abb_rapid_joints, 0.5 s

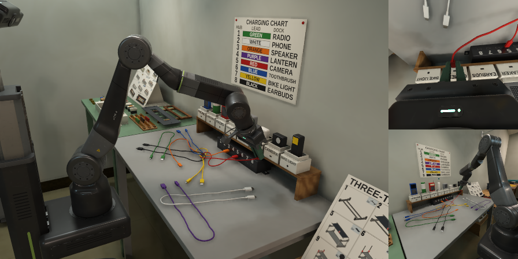R joints 23 33 75 15 46 -30, 621 -259 129, 49 0 -87, 0 100 0, 11. Torso joints 325. Base. Camera -68 -1038 610, 44 82 -36, 88 -47 1
MoveAbsJ [22.7,32.6,74.5,14.9,46.1,-30.4], vmax, fine, tool0;
g_MoveTo 11.2;
Set_torso [324.8];
Set_base [0.0,0.0,0.0];

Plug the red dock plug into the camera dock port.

MoveAbsJ [22.0,35.4,71.2,14.9,46.4,-30.2], vmax, fine, tool0;
g_MoveTo 0.0;
